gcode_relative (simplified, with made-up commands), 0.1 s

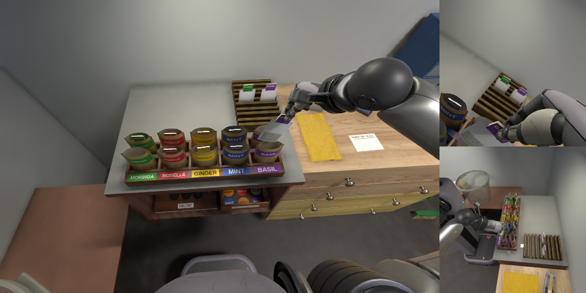R 426 -187 241, 1 29 -96, 99 -10 -2, 0, tips 13 34 106, 14 45 106, 6 37 55, -8 35 48. Base. Head -4 57. Camera 120 -7 593, 54 -4 -84, -7 -100 0

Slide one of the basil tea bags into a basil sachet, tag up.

G91 G1 X0.1 Y-2.5 Z-5.5 A0.0 B0.0 C0.0 S0.2
